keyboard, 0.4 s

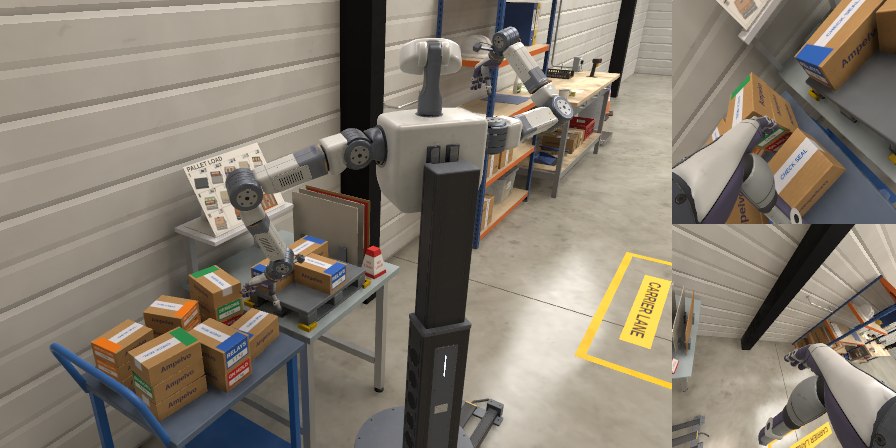R 557 406 2147, 0 100 0, -28 0 96, 96, tips 15 -12 123, 21 106 124, 4 106 125, -13 107 122, -28 104 102. L -260 1044 1646, -6 99 -10, 75 -2 -66, 96, tips 15 28 114, 21 -121 114, 4 -122 115, -12 -122 112, -28 -118 91. Base. Camera 1202, 0 41 91, 100 1 0

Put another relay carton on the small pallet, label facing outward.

L> a38 f24 s20 q10
